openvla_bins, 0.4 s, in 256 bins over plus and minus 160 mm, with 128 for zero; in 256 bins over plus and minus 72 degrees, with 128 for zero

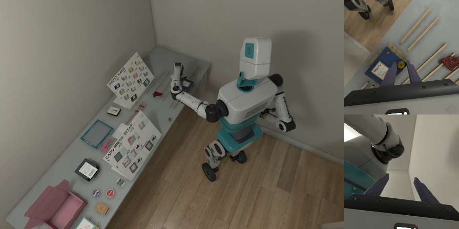R 648 -182 1528, -41 -69 -59, 42 -72 56, 90. L 64 -246 1845, 6 53 85, -94 33 -13, 35. Base. Camera 1487, -6 -53 -85

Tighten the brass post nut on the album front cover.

128 128 128 128 128 128 179 128 127 127 124 89 66 69 128 128 128
